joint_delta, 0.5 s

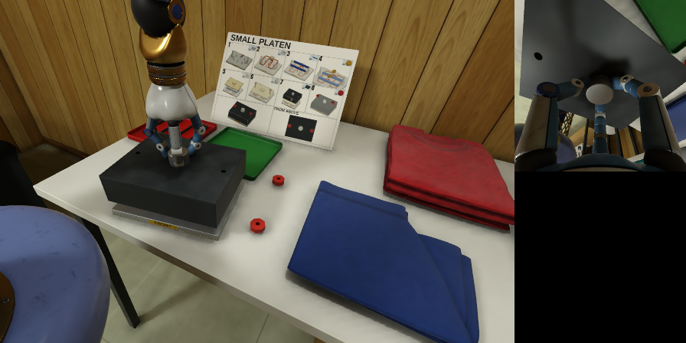R joints -20 28 -16 120 13 34 75, 449 41 118, 0 -1 -100, 17 -99 1, 33, tips 0 -25 145, 20 12 146, -21 12 146. Torso joints 577. Camera 109 -271 416, 74 30 -60, 42 -90 7

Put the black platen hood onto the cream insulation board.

R501502501501502496499485t500525487i468484478m532481478
